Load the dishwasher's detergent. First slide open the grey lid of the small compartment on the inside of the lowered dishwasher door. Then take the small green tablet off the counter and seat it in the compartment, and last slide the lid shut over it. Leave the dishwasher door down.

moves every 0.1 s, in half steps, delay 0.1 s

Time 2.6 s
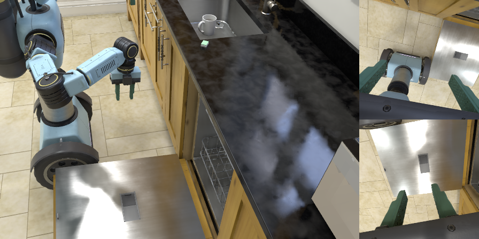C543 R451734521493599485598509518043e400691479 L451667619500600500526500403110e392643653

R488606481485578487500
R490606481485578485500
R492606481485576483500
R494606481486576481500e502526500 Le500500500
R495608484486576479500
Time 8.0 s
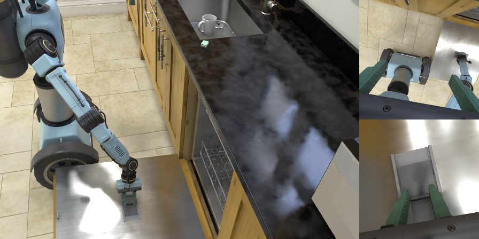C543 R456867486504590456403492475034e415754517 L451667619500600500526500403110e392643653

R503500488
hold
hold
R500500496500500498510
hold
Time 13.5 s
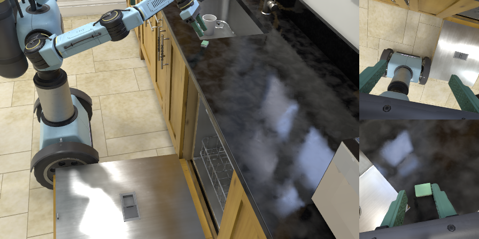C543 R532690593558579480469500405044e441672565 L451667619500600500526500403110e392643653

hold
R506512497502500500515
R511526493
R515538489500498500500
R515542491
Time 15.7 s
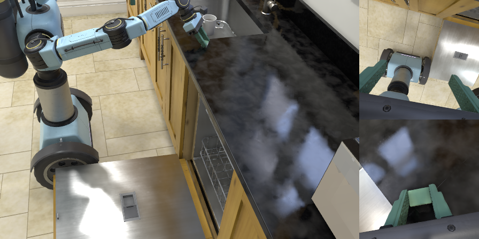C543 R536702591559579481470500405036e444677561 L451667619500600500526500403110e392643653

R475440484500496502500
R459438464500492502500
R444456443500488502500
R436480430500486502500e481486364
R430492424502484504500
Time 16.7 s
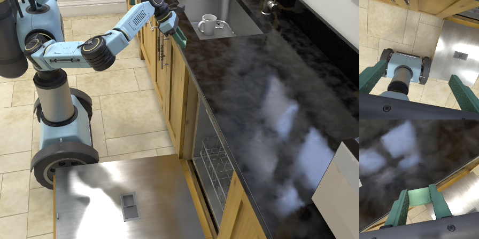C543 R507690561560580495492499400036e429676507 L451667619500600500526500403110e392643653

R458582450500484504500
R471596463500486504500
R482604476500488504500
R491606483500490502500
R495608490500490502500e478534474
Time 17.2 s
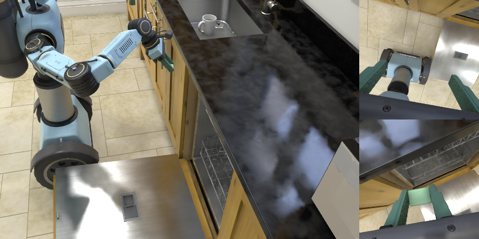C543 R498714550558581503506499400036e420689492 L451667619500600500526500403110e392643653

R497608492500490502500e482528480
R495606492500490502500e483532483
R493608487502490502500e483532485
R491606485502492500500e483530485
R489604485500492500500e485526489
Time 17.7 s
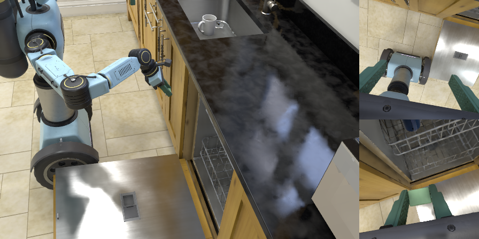C543 R497744547556582508515500401036e415698488 L451667619500600500526500403110e392643653

R486604481500492500500
R482602476500494500500
R478600472500494500500
R476600470500494502500
R473598468500496502500
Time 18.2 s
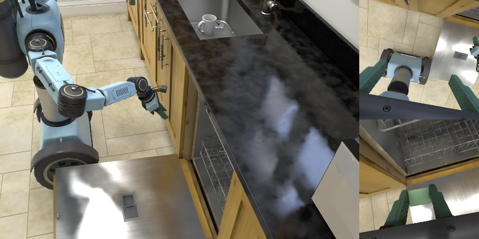C543 R493772541555583512521500402036e411705485 L451667619500600500526500403110e392643653

R471596463500496500500
R467594461500496500500
R465592459
R461590457500498500500e492516497
R460588453
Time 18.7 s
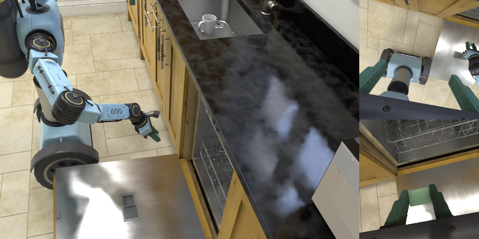C543 R484799531554583513524500403036e408710484 L451667619500600500526500403110e392643653

R458584450500498500500
R456582452
R465566461
R474546470
R478536476
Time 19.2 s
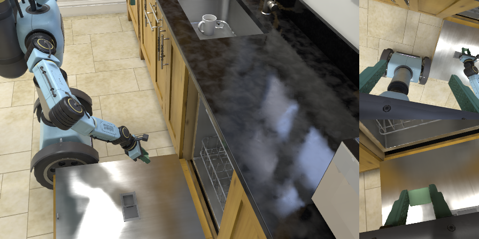C543 R474820519554583514526500403036e404718483 L451667619500600500526500403110e392643653

R478536474
R476542472
R472548470
R469554465
R465560459
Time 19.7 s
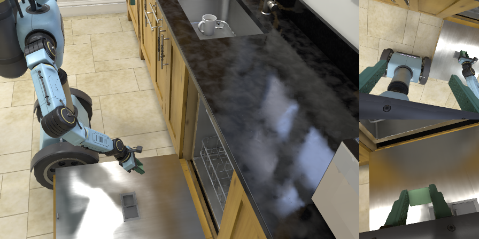C543 R467832511554583514526500403036e394729482 L451667619500600500526500403110e392643653

R460572453
R456582450
R458588454
R467584465
R478576478e514554545
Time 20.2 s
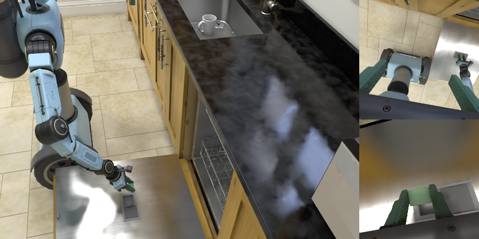C543 R457853499554583514526500403035e386746489 L451667619500600500526500403110e392643653

R489562489e526542544
R498544496
R498526500
R498510498
R500502500
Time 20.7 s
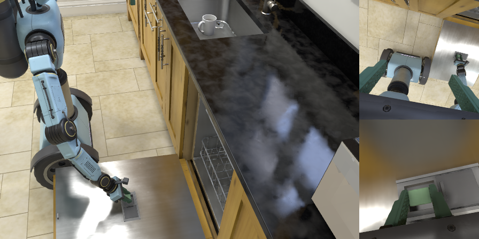C543 R455866497554583514525500403035e391754498 L451667619500600500526500403110e392644653

hold
hold
R500502500
R502504500
R502506502
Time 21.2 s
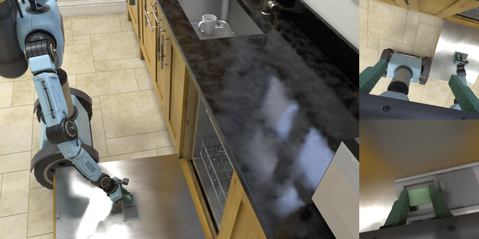C543 R455866497554583514525500403035e391754498 L451667619500600500526500403110e392644653

R500510500
R500510500
R500510500e515506515
R500512500e515506515
R500510500e511510515
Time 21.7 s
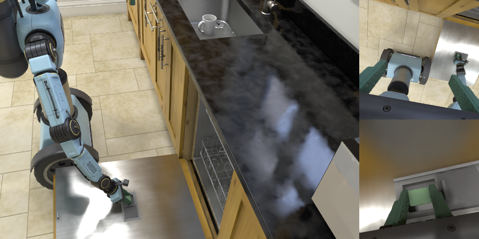C543 R455869497554583514525500403035e394757502 L451667619500600500526500403110e392643653

R498512500e507512517
R500510498e506512519
R498510500e504514518
R500510500e502514520
R500508500
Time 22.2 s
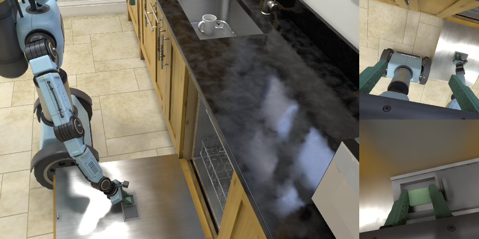C543 R455872497554583514525500403035e395760507 L451667619500600500526500403110e392643653

hold
hold
hold
R500504498
R500506498
R500506502
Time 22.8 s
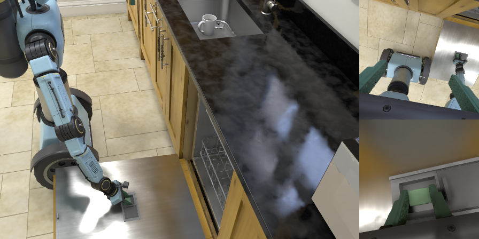C543 R454873497554583514525500403035e396761509 L451667619500600500526500403110e392643653

hold
hold
R500502500500500500500
hold
hold
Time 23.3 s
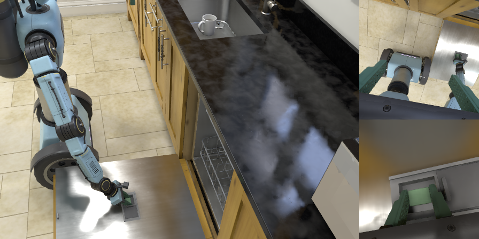C543 R455873497555583514525500403035e396761509 L451667619500600500526500403110e392643653

hold
R500500500
hold
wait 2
R500500500500500500510
R500500500500500500503
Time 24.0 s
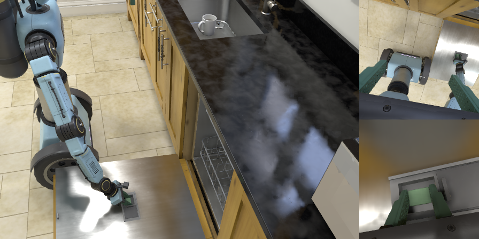C543 R455873497554583514525500403035e396761509 L451667619500600500526500403110e392643653

hold
R500502500
hold
R498496500
R500486500
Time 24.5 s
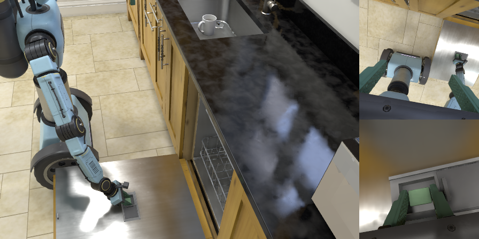C543 R455873497554583514525500403038e395761508 L451667619500600500526500403110e392643653

R502476500
R504470502
R502474502500500502500
R502480502
R500488500
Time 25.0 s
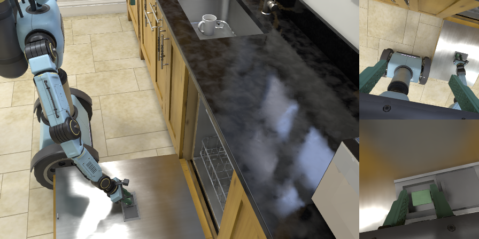C543 R455866497554583514525500403038e393753498 L451667619500600500526500403110e392643653

R500494500
hold
hold
R500500498
R503498492
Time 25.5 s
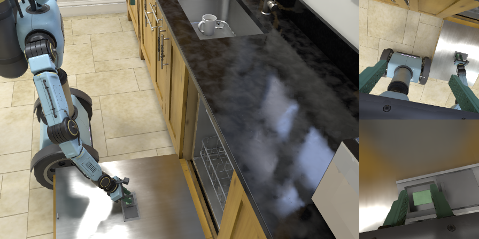C543 R455865497554583514525500403038e393753497 L451667619500600500526500403110e392643653

R505496484
R510492479500500502500
R508494475500500504500
R508500475498500504500
R506506480
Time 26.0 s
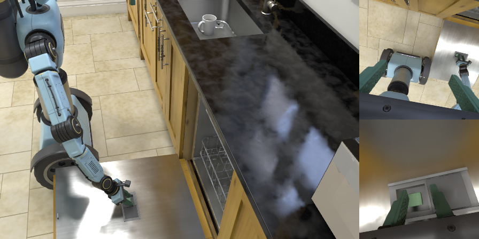C543 R457864491552584513525500403038e397751498 L451667619500600500526500403110e392643653

R505510488500500502500
R500512496
R500508506
R497504512
R494502520
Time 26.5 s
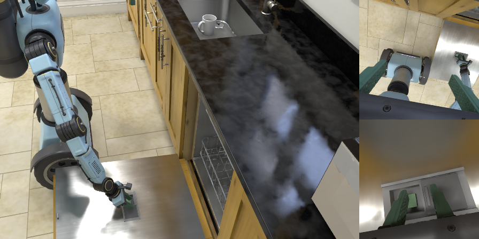C543 R457866491551585513525500403038e399754501 L451667619500600500526500403110e392643653

R490502529
R489500537
R489500541
R488500543
R489500541
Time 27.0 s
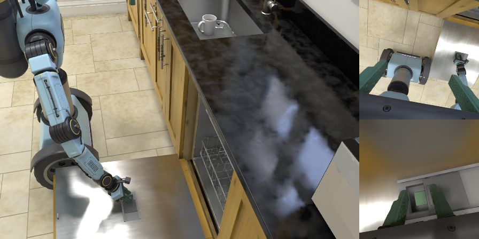C543 R454866501551585513525500403039e393753497 L451667619500600500526500403110e392643653

R491500533
R494500526
R497500518
R497500512
R497500508
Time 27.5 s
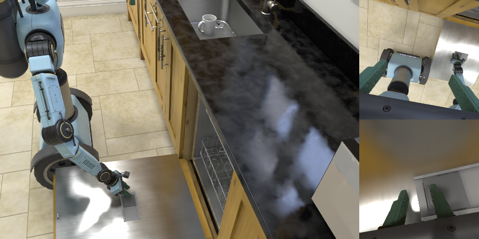C543 R453866507551585513525500403039e387755497 L451667619500600500526500403110e392643653

R498500506
hold
R498500504
hold
R498502504
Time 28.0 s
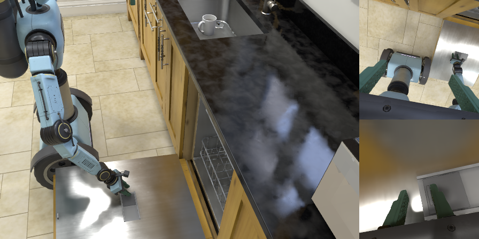C543 R453866508551585513525500403039e386756497 L451667619500600500526500403110e392643653

hold
hold
R500494504
R500486502
R502470502
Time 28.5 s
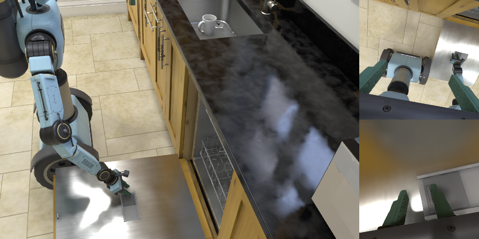C543 R453865508551585513525500403039e385755496 L451668619500600500526500403110e392643653

R502454502
R496436498
R492420497e462450453
R486412495e464440451
R480414496e457444458
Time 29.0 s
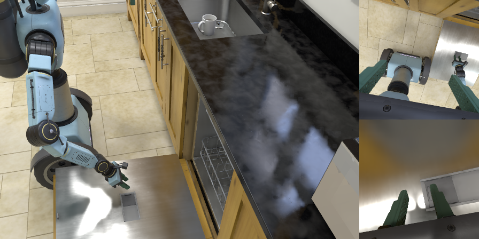C543 R451847507551585513525500403038e374744485 L451667619500600500526500403110e392643653

R480428496e463452467
R484442497e470460475
R488458497e477472484
R490470497e483480491
R496486498
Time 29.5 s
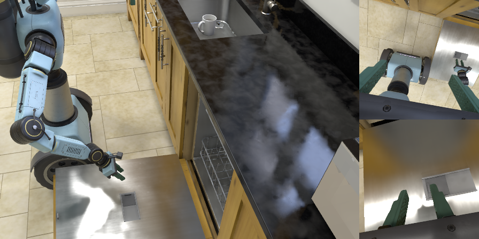C543 R446832507551585513525500403038e366734479 L451667619500600500526500403110e392643653

hold
hold
R498500500
hold
R500500500
hold
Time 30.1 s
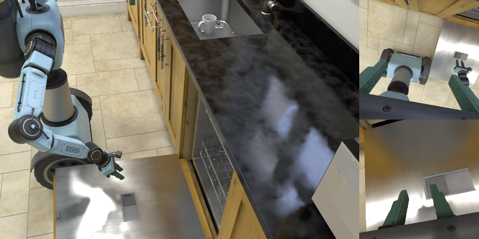C543 R446831507551585513525500403038e366734479 L451667619500600500526500403110e392643653

hold
hold
hold
hold
hold
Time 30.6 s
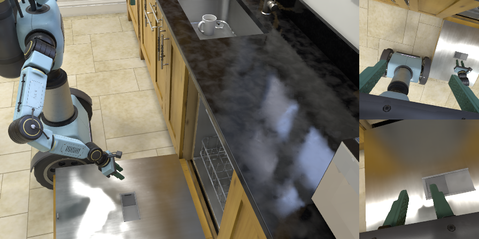C543 R446831507551585513525500403038e366734479 L451667619500600500526500403110e392643653

hold
